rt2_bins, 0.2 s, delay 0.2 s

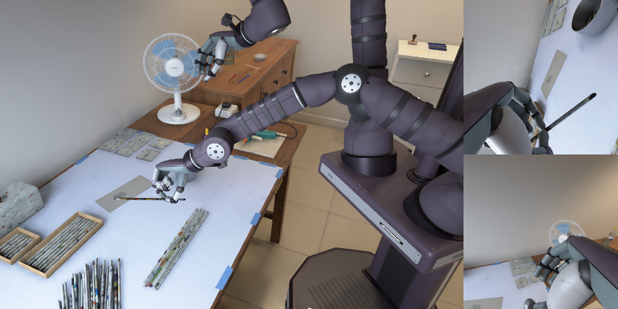R 535 -350 421, 50 -13 -86, 6 -98 18, 35, tips 15 16 139, 21 65 140, 4 66 140, -12 67 136, -27 71 121. L 707 -232 97, 51 23 -83, -47 88 -5, 0, tips 17 -32 122, 18 -48 123, 7 -36 73, -9 -33 63, -22 -33 57. Camera 789 505 739, -31 -77 -56, -93 36 1

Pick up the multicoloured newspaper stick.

0 143 143 125 126 147 139 177 128 128 128 128 128 128 128 128 128 128 128 128 128 128 128 129 125 134 134 103 115 255 128 128 128 128 128 128 128 128 128 128 128 128 128 128 128
